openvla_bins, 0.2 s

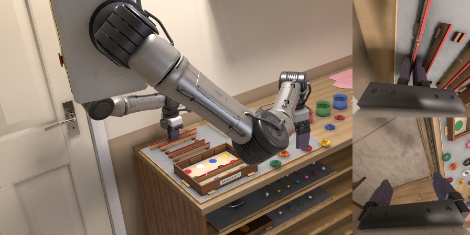R 358 58 1278, 11 90 43, -31 -38 87, 94. L -11 82 1764, 11 90 43, 50 32 -80, 12. Base. Camera 864, -11 -90 -43

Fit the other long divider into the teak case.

128 128 128 128 128 128 255 128 128 128 128 128 128 1 128 128 128
